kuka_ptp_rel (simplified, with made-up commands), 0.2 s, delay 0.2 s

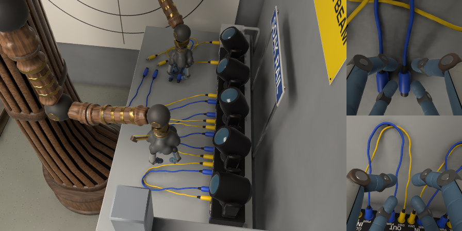R joints 52 0 -43 111 2 -106 -64, 545 -306 159, 8 1 -100, 57 82 6, 43, tips 0 -31 179, 32 0 179, 1 31 179, -31 0 179. L joints 58 56 -123 91 51 -64 -88, 547 261 26, 0 0 -100, 77 64 0, 42, tips 0 31 178, 31 0 179, 0 -31 179, -30 0 178. Torso joints 656. Base. Camera 632 -955 1391, -5 57 -82, 99 12 2

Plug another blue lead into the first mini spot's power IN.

R: GRIP(42.9)
L: GRIP(32.8)
L: SET_thumb({thumb_x 0.0, thumb_y -3.2, thumb_z 0.0})
L: SET_index({index_x -3.6, index_y 0.0, index_z 0.1})
L: SET_middle({middle_x 0.2, middle_y -2.3, middle_z 0.1})
L: SET_ring({ring_x -2.6, ring_y 0.3, ring_z 0.2})
